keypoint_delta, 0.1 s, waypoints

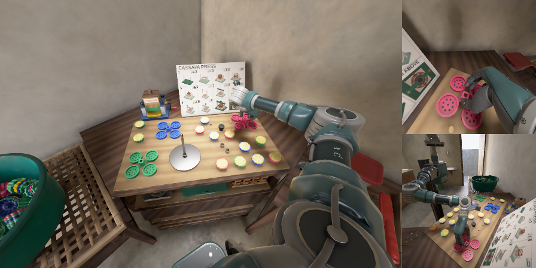R 257 486 612, -4 93 36, 99 0 12, 29, tips 14 25 124, 24 69 126, 7 69 125, -10 40 66, -21 39 60. Base. Head -28 46. Camera 553, 0 72 69, 100 0 0

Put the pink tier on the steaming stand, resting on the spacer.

R501521498496500499505500500t500500500i500499500m500500501r500500499l500500500 B500500500 E500500
